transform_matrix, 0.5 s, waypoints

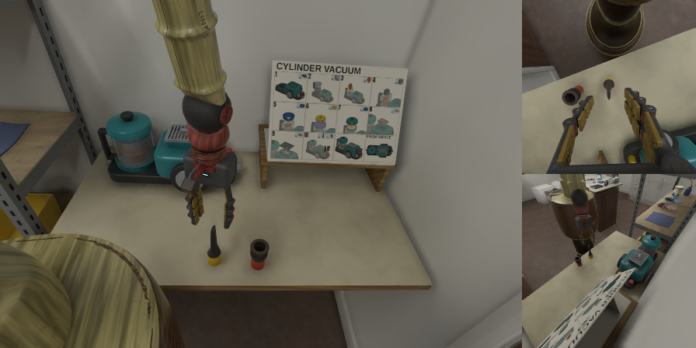R 334 -239 180, 0 0 -100, 43 90 0, 61. Camera -117 -231 703, 73 -18 -65, -18 -98 8
matrix: -0.902 0.432 -0.004 0.334 0.432 0.902 0.002 -0.239 0.004 0.000 -1.000 0.180; gripper: 0.061

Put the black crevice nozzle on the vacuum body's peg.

matrix: -0.902 0.432 -0.006 0.334 0.432 0.902 -0.002 -0.240 0.004 -0.004 -1.000 0.066
